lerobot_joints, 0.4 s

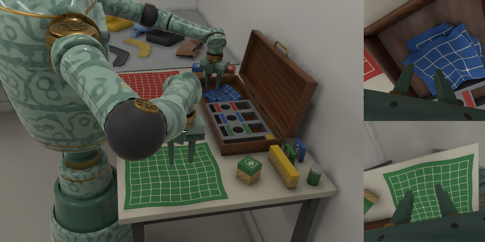R joints 88 78 -108 141 -137 91 -46, 279 -298 953, 0 0 -100, -100 9 0, 41. L joints 69 30 -79 64 -138 93 52, 558 241 860, 1 0 -100, 72 -69 0, 38. Torso joints 380. Base. Camera 103 -958 1537, 21 80 -56, 97 -25 1
{"right_j1.pos": 88.1, "right_j2.pos": 78.0, "right_j3.pos": -107.5, "right_j4.pos": 141.4, "right_j5.pos": -137.0, "right_j6.pos": 90.9, "right_j7.pos": -46.0, "right_grip.pos": 37, "left_j1.pos": 68.7, "left_j2.pos": 30.1, "left_j3.pos": -78.9, "left_j4.pos": 64.1, "left_j5.pos": -137.6, "left_j6.pos": 92.9, "left_j7.pos": 52.4, "left_grip.pos": 34, "t1.pos": 380.0, "forward.pos": 0.0, "left.pos": 0.0, "turn_left.pos": 0.0}

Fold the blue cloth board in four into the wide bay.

{"right_j1.pos": 88.1, "right_j2.pos": 78.0, "right_j3.pos": -107.5, "right_j4.pos": 141.4, "right_j5.pos": -137.0, "right_j6.pos": 90.9, "right_j7.pos": -46.0, "right_grip.pos": 37, "left_j1.pos": 67.6, "left_j2.pos": 31.3, "left_j3.pos": -77.7, "left_j4.pos": 66.6, "left_j5.pos": -139.2, "left_j6.pos": 93.9, "left_j7.pos": 61.5, "left_grip.pos": 37, "t1.pos": 380.0, "forward.pos": 0.0, "left.pos": 0.1, "turn_left.pos": 0.0}
